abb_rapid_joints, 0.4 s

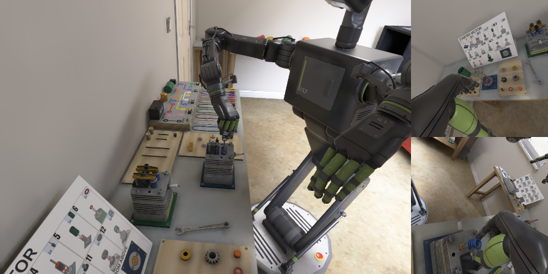R joints 99 47 -104 113 115 -49 -52, 401 -79 182, 14 4 -99, -24 97 0, 8, tips 15 30 124, 15 62 125, 7 45 63, -10 42 56, -22 42 51. L joints 54 71 -15 123 76 -102 37, 405 344 339, 0 0 -100, -100 0 0, 96, tips 15 12 123, 21 -106 124, 4 -106 125, -13 -107 122, -28 -104 102. Torso joints 445. Base. Camera 780 530 652, -36 -74 -56, -90 43 2
T_ROB_R: MoveAbsJ [98.5,47.0,-103.7,112.6,115.2,-48.8,-52.1], vmax, fine, tool0;
T_ROB_R: g_MoveTo 8.3;
T_ROB_R: Set_thumb [14.8,30.5,124.1];
T_ROB_R: Set_index [15.3,62.5,125.2];
T_ROB_R: Set_middle [6.8,45.1,62.8];
T_ROB_R: Set_ring [-10.0,42.1,56.2];
T_ROB_R: Set_little [-21.7,41.8,50.9];
T_ROB_L: MoveAbsJ [54.1,70.7,-15.4,123.2,75.8,-102.1,37.3], vmax, fine, tool0;
T_ROB_L: g_MoveTo 96.0;
T_ROB_L: Set_thumb [15.0,12.0,123.1];
T_ROB_L: Set_index [21.1,-105.7,124.2];
T_ROB_L: Set_middle [4.0,-106.2,125.3];
T_ROB_L: Set_ring [-12.6,-106.9,121.5];
T_ROB_L: Set_little [-28.2,-104.4,102.2];
Set_torso [444.7];
Set_base [0.0,0.0,0.0];

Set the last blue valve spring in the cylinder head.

T_ROB_R: MoveAbsJ [98.2,47.2,-103.8,112.6,115.0,-48.4,-52.4], vmax, fine, tool0;
T_ROB_R: g_MoveTo 0.0;
T_ROB_R: Set_thumb [15.3,38.4,122.1];
T_ROB_R: Set_index [16.5,55.8,123.7];
T_ROB_R: Set_middle [6.7,44.6,63.4];
T_ROB_R: Set_ring [-10.5,41.6,56.8];
T_ROB_R: Set_little [-21.1,41.4,51.1];
